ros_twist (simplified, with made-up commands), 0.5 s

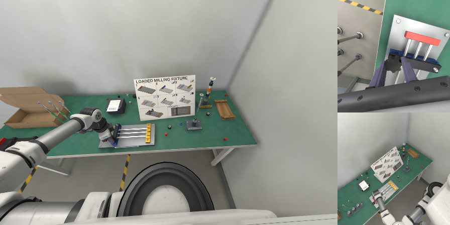R 574 321 84, 0 0 -100, 89 46 0, 34. Base. Head -3 50. Camera 247 -4 695, 64 -3 -77, -5 -100 0

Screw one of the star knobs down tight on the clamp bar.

twist: {linear: {x: -0.001, y: 0.000, z: -0.001}, angular: {x: 0.00, y: 0.00, z: -2.08}}
gripper: {position: 0.024}
cmd_vel: {linear: {x: 0.000, y: 0.000}, angular: {z: 0.000}}
head: {pan: 0.00, tilt: 0.00}
